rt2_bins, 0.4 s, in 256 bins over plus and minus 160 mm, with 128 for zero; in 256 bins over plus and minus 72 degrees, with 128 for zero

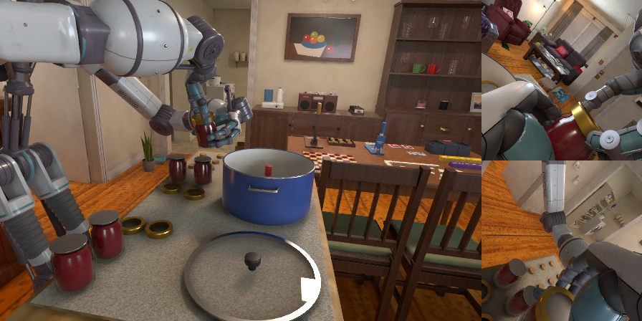R 596 0 293, 16 25 -95, -47 87 15, 63, tips 22 15 153, 34 99 155, 9 97 155. L 600 7 227, -68 -67 -29, -71 70 6, 78, tips 21 -10 153, 33 -109 155, 9 -108 154. Base. Camera 838 -847 442, -13 94 -32, 99 15 4

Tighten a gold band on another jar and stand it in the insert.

0 126 127 128 111 115 202 152 127 128 128 128 128 128 128 128 128 117 117 124 128 128 128 117 128 124 128 129 132 128 128 133 128 128 128 128
